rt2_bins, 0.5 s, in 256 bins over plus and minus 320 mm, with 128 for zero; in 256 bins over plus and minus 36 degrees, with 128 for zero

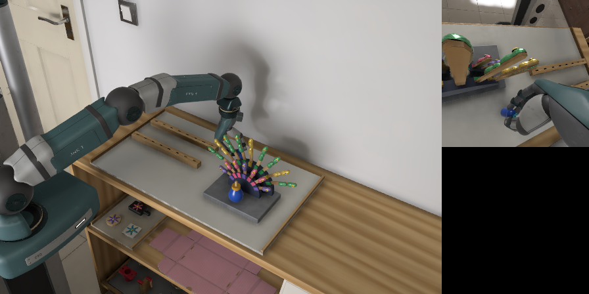R 283 657 72, 50 34 -80, -66 -44 -60, 13, tips 15 32 124, 24 59 126, 6 60 125. Base. Camera 960 -407 1075, -45 64 -62, 82 58 0

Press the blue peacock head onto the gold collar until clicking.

0 128 128 132 128 128 128 255 128 128 128 128 128 128 128 128 128 128 128 128
